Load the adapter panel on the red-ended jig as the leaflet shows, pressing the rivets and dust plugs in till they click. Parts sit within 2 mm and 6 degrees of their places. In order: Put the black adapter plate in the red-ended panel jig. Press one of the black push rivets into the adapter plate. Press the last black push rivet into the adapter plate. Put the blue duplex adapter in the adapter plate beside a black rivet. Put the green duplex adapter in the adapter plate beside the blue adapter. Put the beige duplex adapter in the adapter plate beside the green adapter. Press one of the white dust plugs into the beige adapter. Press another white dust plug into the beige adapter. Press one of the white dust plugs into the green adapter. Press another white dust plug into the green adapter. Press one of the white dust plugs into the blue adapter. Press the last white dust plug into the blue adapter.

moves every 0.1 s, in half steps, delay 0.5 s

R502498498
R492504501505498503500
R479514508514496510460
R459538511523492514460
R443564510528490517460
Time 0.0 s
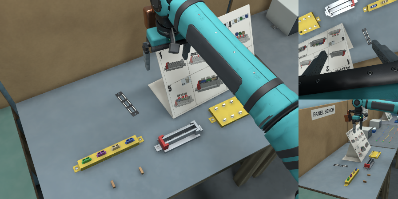C555 R514665399500600500406500466110

R434588508528488517467
R434602504528486519500
R441606501523484516500
R447610498516482509500
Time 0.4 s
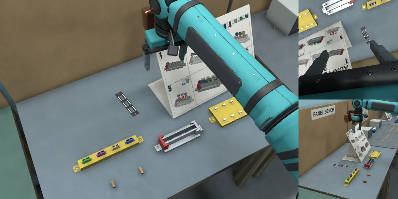C555 R511668400496600506407499464080

R451614499502482500500
R453618500490484490500
R456618504481486483500
R459616510476486480500
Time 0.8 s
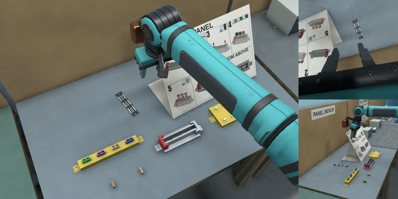C555 R500685401485597521410496456047

R462612517476486480500
R462610525474488480500
R461602533481492485500
R463594541488496492500
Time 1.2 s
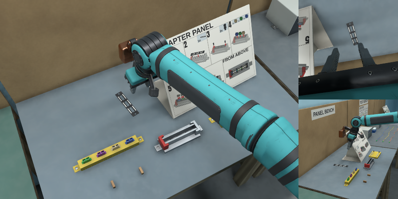C555 R491705401487598516415498447047

R469574540
R477552533
R486530523
hold
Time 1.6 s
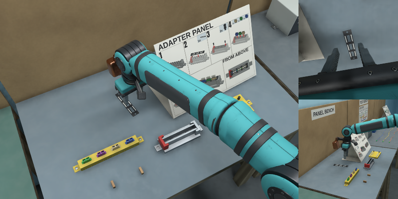C555 R484725405498600502419500441047

R499502504
hold
hold
hold
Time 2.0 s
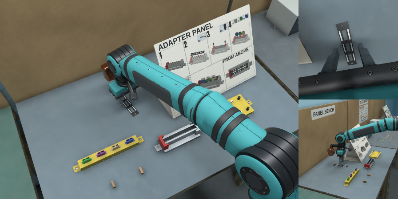C555 R479736411500600500419500441047

hold
R504496497
R504494497
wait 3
R504508501
R504520501500500498500
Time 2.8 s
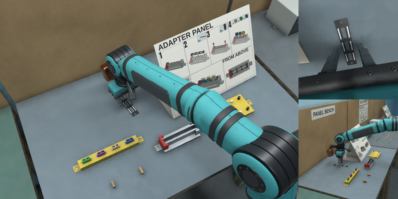C555 R479737412499600500419499441047

R504524501
R502520500
R502510500
hold
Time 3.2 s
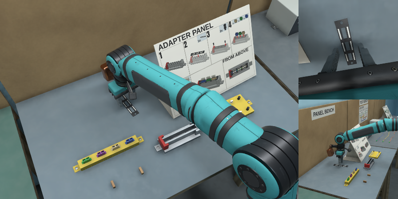C555 R479737412499600500419499441047

hold
R502498500
R502496500500500500460
R502496500500500500460
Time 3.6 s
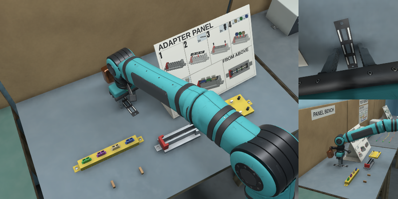C555 R479741412500600500419500441047

R502496500500502502460
hold
hold
R502496500500500500466
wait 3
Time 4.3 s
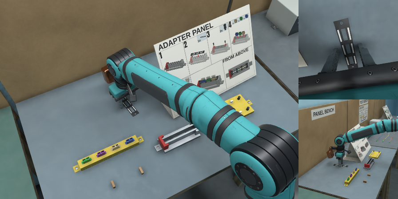C555 R479740412500600500419500441028

hold
R504486497
R505474495500498500500
R515462483500492500500
R528460466500486500500
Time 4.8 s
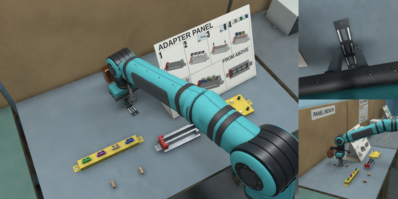C555 R479740412500600500419500441028

R545460445500474500500
R558462430500464500500
R567466421500456500500
R568470418500454500500
R570474418500452500500
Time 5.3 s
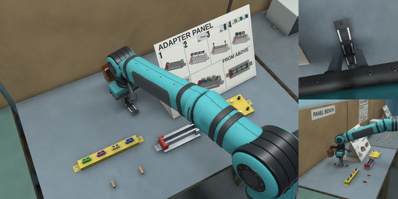C555 R480737411500600500421500439028

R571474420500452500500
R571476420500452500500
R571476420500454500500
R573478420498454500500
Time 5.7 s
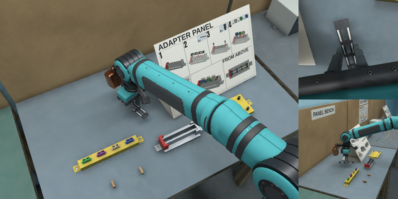C555 R491730398500600500438500421028

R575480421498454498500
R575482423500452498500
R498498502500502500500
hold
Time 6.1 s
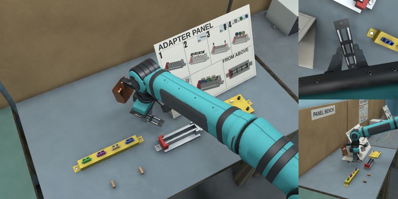C555 R502727386500600500460500408028

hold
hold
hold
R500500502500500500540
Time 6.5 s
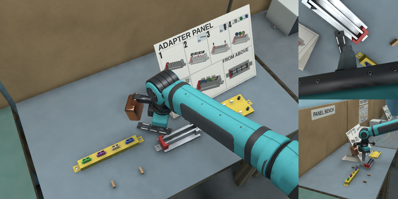C555 R514724373500600500487500401000

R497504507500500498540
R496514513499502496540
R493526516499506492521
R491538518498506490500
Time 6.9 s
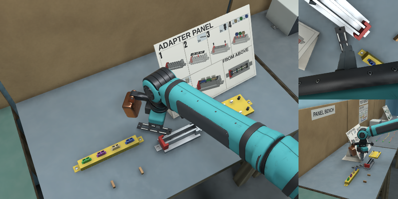C555 R510725377500600500476500403000

R491544518498506490500
R493542516499504492500
R496536511
R499522506
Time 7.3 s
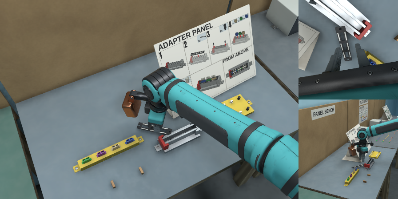C555 R509726379501600500476500403044

hold
hold
hold
R496506501488500502500
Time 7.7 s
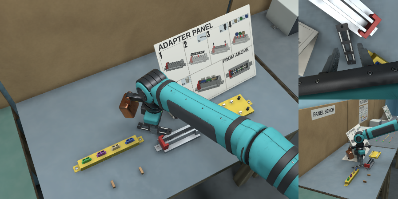C555 R507734382507600498472500404044

R492512501481500506500
R492518501483502505500
R498516498
R501508496496500501500
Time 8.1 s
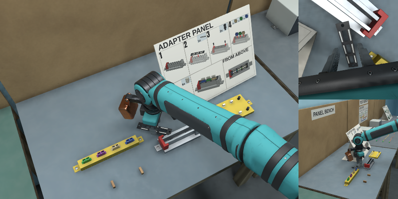C555 R507736383507600498472500404044

R502502498
hold
R502498500500500500460
R502498500500500500460
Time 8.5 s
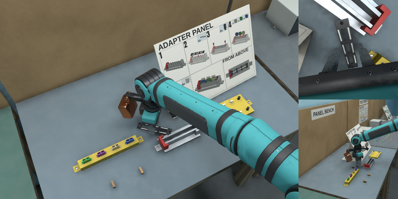C555 R506739383505599489472491404044

R502498498500500500468
hold
hold
hold
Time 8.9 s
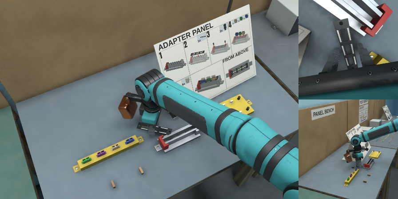C555 R506740383505599488472490404031

R502478500
R502456500
R502440500
R504440497
R508450497500494502500
R515460493502488502500
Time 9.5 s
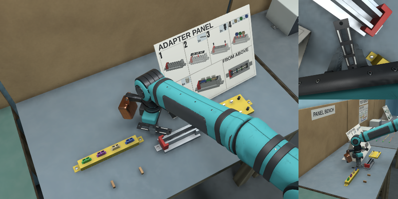C555 R506739383505599488472490404028

R528470489503476504500
R540476483503466506500
R547484479503460508500
R549490479505458507500
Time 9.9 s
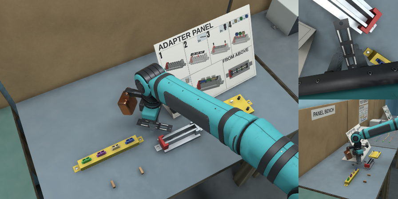C555 R506731383505599489472490404028

R551494478505458505500
R551498478505458505500
R551500478505458505500
R549504479507458505500
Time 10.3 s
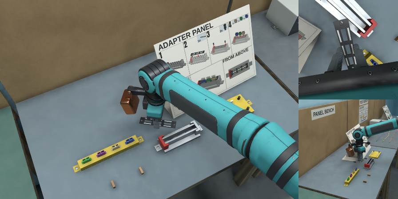C555 R511726381504599491487491401028

R547508479507456503500
R540510483507458503500
R530514486505466503500
R519514492502476502500
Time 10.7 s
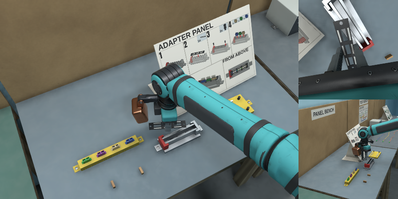C555 R519725377502600494513494401028

R511510496502486502500
hold
R502500498
hold
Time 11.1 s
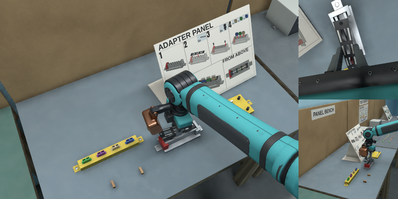C555 R527727374501600499538498408028

hold
hold
R502500498
R502504498
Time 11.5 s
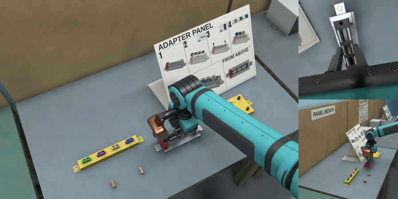C555 R529729374500600500546500411028

R502506498
R502508498
R502510498
R502510498
hold
